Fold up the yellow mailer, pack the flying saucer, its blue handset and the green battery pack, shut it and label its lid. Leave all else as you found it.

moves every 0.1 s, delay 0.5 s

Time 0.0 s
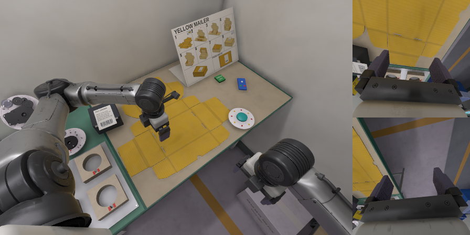C554 R552625282500600500557500418094e589587210 L480632333500600500557500418094e400601346 E555556

hold
E494499
E480497
E458494
E433490
E407487
E384484
E364481
E347478
E334476
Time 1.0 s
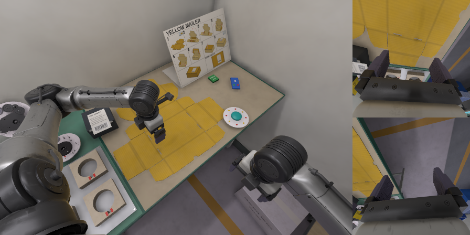C554 R549626286500600500563500422094e590587216 L473632332500600500563500422094e393601338 E551555

E326475
E322475
E322475
E327475
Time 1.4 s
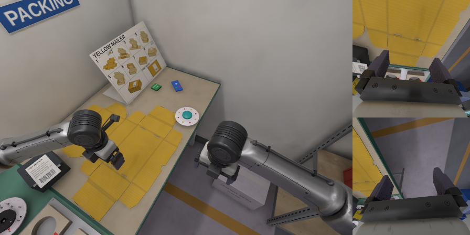C550 R516627304500600500594500465094e587588266 L427633305500600500594500465094e355602269 E520551

E337477
E351479
E369481
E391484
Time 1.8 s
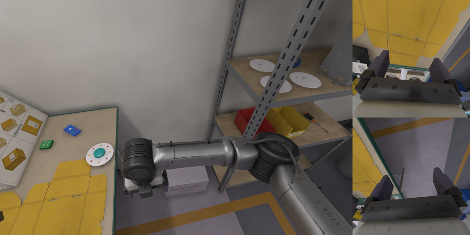C544 R469628300500600500596500529094e549590313 L398634246500600500596500529094e363604174 E482545

E415488
E442492
E467495
hold
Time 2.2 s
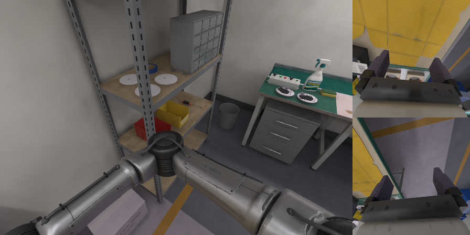C538 R432630264500600500552500585094e484592326 L414636177500600500552500585094e435606099 E441539

hold
hold
hold
hold
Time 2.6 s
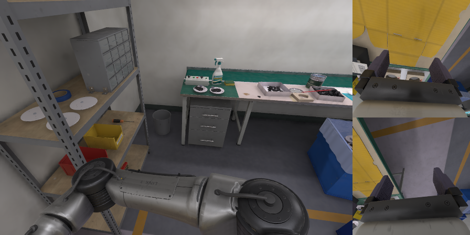C535 R424631234500600500514500599094e446593312 L443637147500600500514500599094e493607085 E417536

hold
R500499500 L500499500
R500496500e500496500 L500496500e500496500
R500490500e500490500 L500490500e500490500
R500484500e500484500 L500484500e500484500
R500479500e500480500 L500479500e500480500
R500475500e500477500 L500475500e499477500
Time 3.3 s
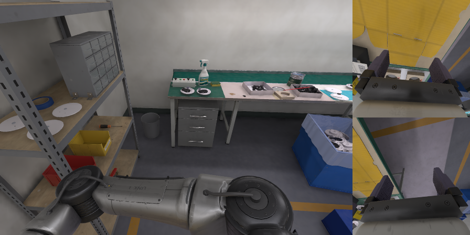C534 R424631230500600500508500600094e442593309 L447638145500600500508500600094e501607085 E414535

R500474500e499476500 L500474500e499477500
R500477500e500477500 L500477500e499478500
R500479500e500479500 L500479500e500479500
R500480500e500479500 L500480500e500479500
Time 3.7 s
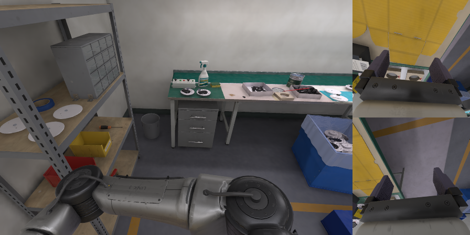C534 R424631230500600500508500600094e442592310 L448637145500600500508500600094e501606084 E414535

R500480500e500480500 L500480500e500479500
R500479500e500480500 L500479500e500479500
R500479500e500479500 L500479500e500479500
R500480500e500479500 L500480500e500479500
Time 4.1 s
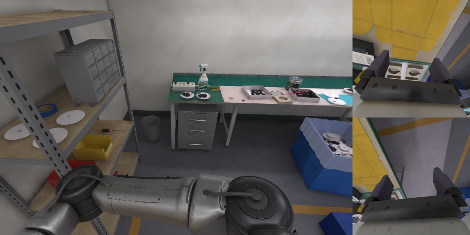C534 R424630230500600500508500600094e442592310 L448636145500600500508500600094e500606084 E414535

R500480500e500480500 L500480500e500480500
R500480500e500480500 L500480500e500480500
R500480500e500480500 L500480500e500480500
R500481500e500480500 L500481500e500480500
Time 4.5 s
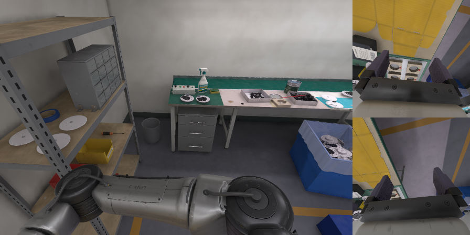C534 R424630230500600500509500600094e442592310 L448636145500600500508500600094e500606084 E414535

R500481500e500481500 L500481500e500481500
R500483500e500482500 L500483500e501482500
R500488500e501485500 L500488500e502484501
R500495500 L500495500
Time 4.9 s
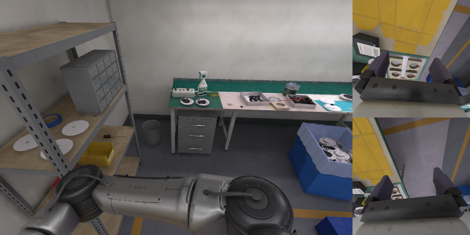C534 R424630230500600500508500600094e442592310 L448636145500600500508500600094e500606084 E414535

R500499500
hold
hold
hold
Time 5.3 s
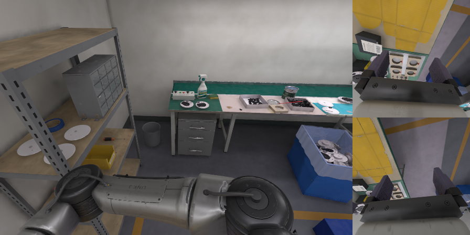C534 R424630230500600500508500600094e442592310 L447636145500600500508500600094e500606084 E414535

R505512523500501500460 L489510519500503500460e480517513
R509525546500503500460 L477522539500505500460e458527525
R510531559500504500460 L471527552500507500460e449521528
R510530555500503500500 L472525548500507500460e453517531
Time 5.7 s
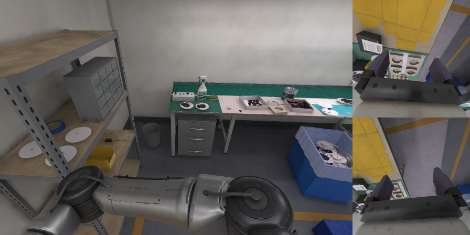C534 R424632230500600500509500600094e442593309 L448638145500600500508500600094e501607085 E414535

R511530552500503500500 L473525544500507500460e458516533
R511531554500503500460 L473527546500507500460e462518536
R511530556500503500460 L472526548500506501460e466521540
R510529554500504500460 L473525547501506501460
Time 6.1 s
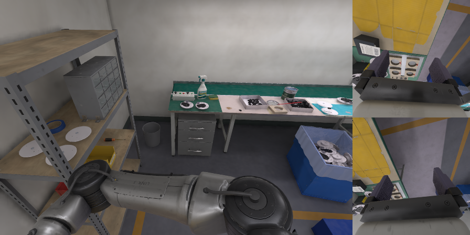C534 R426637240500600500511500599094e446596319 L443642153500600500512500599093e492613090 E414535

R511531554501504499460 L473526546501507500460
R511530554501503500460 L473526546500507500461
R510530554500503500460 L472526547500506500500
R510530554500503500466 L472526547500506500500
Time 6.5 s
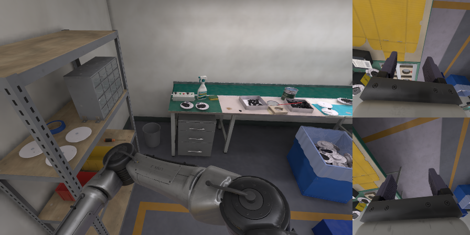C534 R431650264500600500515500599070e459601340 L431654173500600500523500597057e473621105 E414535

R511530554500504500500e535493525 L472526546500507501500
R510528551500504500500 L474525543501506501500
R506517532 L484516527501504500500
R502505510 L495505508
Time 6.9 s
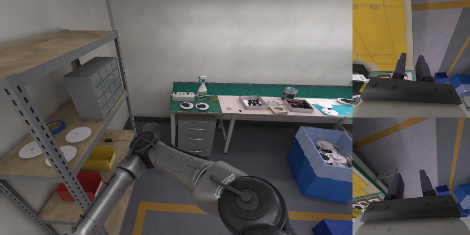C534 R436664287500600500520500598034e476603357 L419665194500600500532500595021e461629125 E414535

R499500498
hold
hold
B500500497
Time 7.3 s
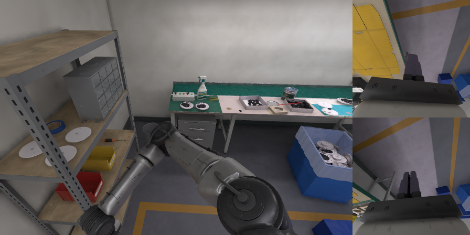C534 R441677312500600500526500597000e493601368 L407677216500600500542500591000e452633148 E414535

B500500492
B500500487
B500500481
B500500475
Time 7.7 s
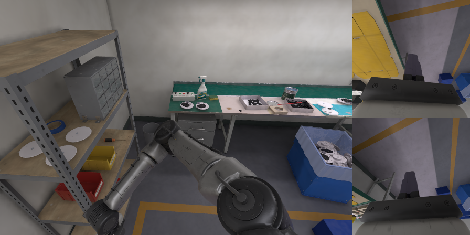C534 R441678313500600500526500597000e493601368 L406677216500600500543500590000e452633148 E414535

B500500470
B500500465
B500500460
B500500455
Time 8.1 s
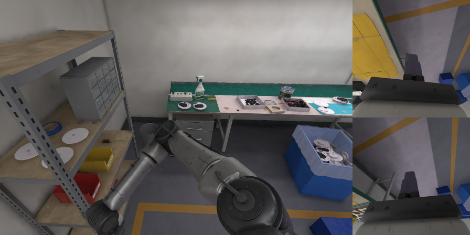C534 R441678313500600500526500597000e493601368 L406677216500600500543500590000e452633148 E414535

B500500450
B500500445
B500500442
B500500438
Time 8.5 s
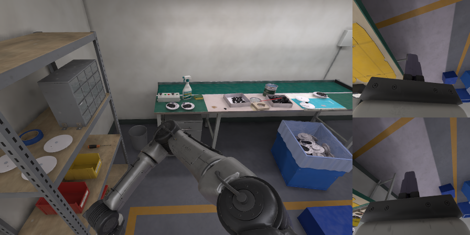C534 R441678313500600500526500597000e493601368 L406677216500600500543500590000e452633148 E414535

B500500434
B500500430
B500500427
B500500424
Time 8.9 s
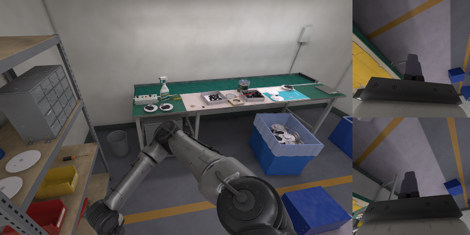C534 R441678313500600500526500597000e493601368 L406677216500600500543500590000e452633148 E414535

B500500421
B500500419
B500500418
B500500417
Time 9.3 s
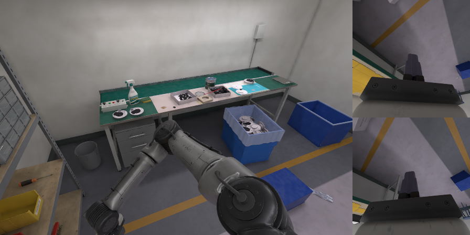C534 R441678313500600500526500597000e493601368 L406677216500600500543500590000e452633148 E414535

B500500415
B500500415
B500500414
B500500414
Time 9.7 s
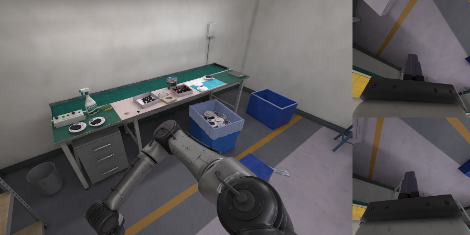C534 R441677313500600500526500597000e493601368 L406677216500600500543500590000e452633148 E414535

B500500415
B500500415
B500500416
B500500417
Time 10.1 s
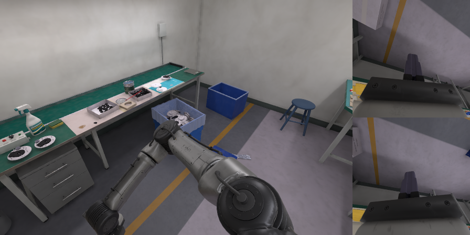C534 R441677313500600500526500597000e493601368 L406677216500600500543500590000e452633148 E414535

B500500420
B500500421
B500500424
B500500427
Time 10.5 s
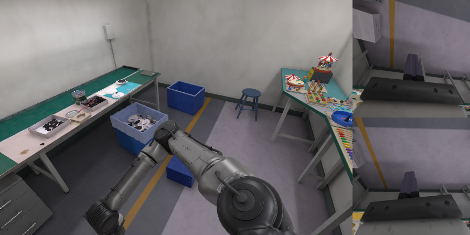C534 R441677313500600500526500597000e493601368 L406677216500600500543500590000e452633148 E414535

B500500430
B500500433
B500500437
B500500441
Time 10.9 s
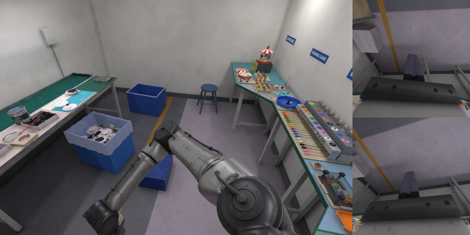C534 R441677313500600500526500597000e493601368 L406677216500600500543500590000e452633148 E414535

B500500446
B500500450
B500500454
B500500459
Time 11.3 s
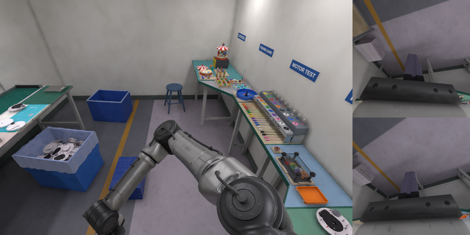C534 R441677313500600500526500597000e493601368 L406677216500600500543500590000e452633148 E414535

B500500465
B500500470
B500500475
B500500480
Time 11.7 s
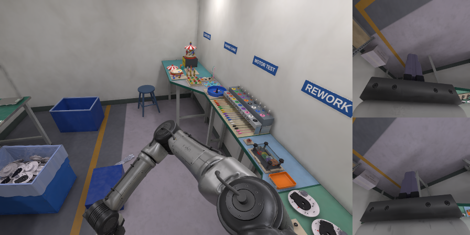C534 R441678313500600500526500597000e496601369 L406677216500600500543500590000e451633150 E414535

B500500486
B500500492
hold
hold
